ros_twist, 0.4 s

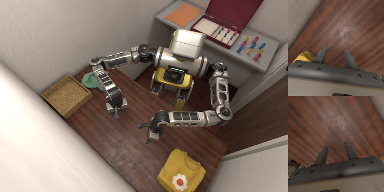R 421 -263 976, 8 4 -100, 60 -80 2, 52. L 501 -61 984, 20 -20 -96, -97 -15 -17, 53. Base. Camera 731 -43 1811, -49 -12 -86, -29 96 3

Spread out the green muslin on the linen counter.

right_twist: {linear: {x: -0.090, y: -0.190, z: -0.032}, angular: {x: -0.06, y: 0.20, z: -0.36}}
right_gripper: {position: 0.049}
left_twist: {linear: {x: -0.084, y: -0.182, z: -0.027}, angular: {x: -0.19, y: 0.09, z: 0.34}}
left_gripper: {position: 0.050}
cmd_vel: {linear: {x: 0.000, y: 0.000}, angular: {z: 0.000}}
